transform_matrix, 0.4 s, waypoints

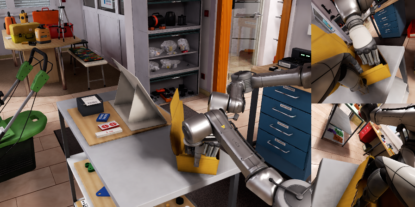R 596 29 23, 20 4 -98, 4 100 5, 67, tips 9 -10 133, 17 100 138, 7 47 80, -11 43 71. L 649 92 46, 0 -1 -100, -10 99 -1, 0, tips 18 -39 121, 19 -62 123, 7 -49 68, -11 -46 60. Base. Camera 664 1046 692, 13 -91 -39, -99 -13 -2
right matrix: -0.978 0.041 0.203 0.596 0.050 0.998 0.037 0.029 -0.201 0.046 -0.978 0.023; gripper: 0.067; thumb: 0.009 -0.010 0.133; index: 0.017 0.100 0.138; middle: 0.007 0.047 0.080; ring: -0.011 0.043 0.071
left matrix: -0.995 -0.102 -0.002 0.649 -0.102 0.995 -0.012 0.092 0.003 -0.011 -1.000 0.046; gripper: 0.000; thumb: 0.018 -0.039 0.121; index: 0.019 -0.062 0.123; middle: 0.007 -0.049 0.068; ring: -0.011 -0.046 0.060
base: 0.000 0.000 0.000

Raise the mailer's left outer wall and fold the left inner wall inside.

right matrix: -0.978 0.046 0.203 0.596 0.054 0.998 0.032 0.032 -0.201 0.042 -0.979 0.021; gripper: 0.080; index: 0.016 0.130 0.125; middle: 0.007 0.047 0.079; ring: -0.011 0.044 0.071
left matrix: -0.994 -0.106 -0.001 0.648 -0.106 0.994 -0.014 0.088 0.002 -0.013 -1.000 0.046; thumb: 0.018 -0.038 0.120; index: 0.019 -0.062 0.122; middle: 0.007 -0.048 0.069; ring: -0.011 -0.047 0.061
